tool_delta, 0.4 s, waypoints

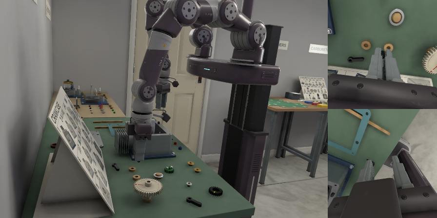R 8 295 1329, 1 100 0, 50 0 86, 40. L -54 352 788, -1 100 0, 29 0 -96, 8. Base. Camera 426, 2 23 97, 100 -8 0

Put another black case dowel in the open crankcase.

R500500500500500500500 L547396444500501496492 B500500500
